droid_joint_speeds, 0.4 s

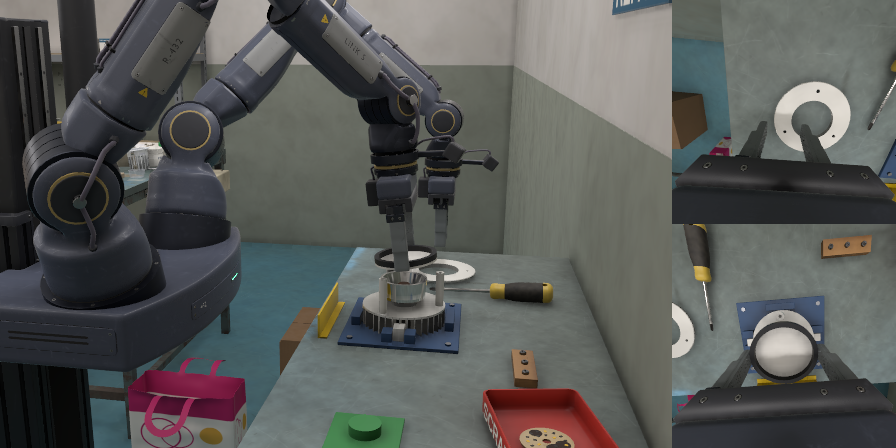R joints -33 44 -1 96 -27 48 51, 458 19 115, 12 0 -99, 0 -100 0, 92. L joints 17 38 3 90 -28 49 2, 500 340 58, 0 0 -100, -1 -100 0, 47. Torso joints 505. Base. Camera 543 -1013 415, -17 95 -24, 98 18 0

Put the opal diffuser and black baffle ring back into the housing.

[0.00, 0.02, -0.01, 0.00, -0.01, -0.02, 0.01, 0.21, 0.00, 0.00, 0.00, 0.00, 0.00, 0.00, 0.00, 0.57, 0.000, 0.000, 0.000, 0.000]
